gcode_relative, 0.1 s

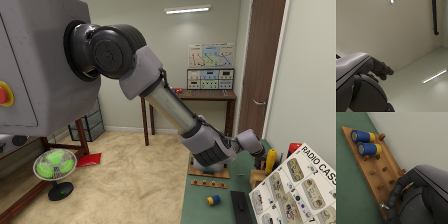R 386 -706 21, -13 -7 -99, 46 -89 0, 0, tips 15 38 109, 21 51 109, 5 44 64, -12 42 57, -28 39 53. L 311 270 381, 98 -14 -16, -17 -4 -98, 96, tips 15 12 123, 26 -105 124, 5 -106 125, -16 -106 122, -40 -102 103. Base. Camera -321 -391 590, 92 17 -35, 17 -98 -4

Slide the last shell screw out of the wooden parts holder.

T1 G91 G1 X1.0 Y1.7 Z0.0 A0.4 B-0.2 C1.5 S0.0
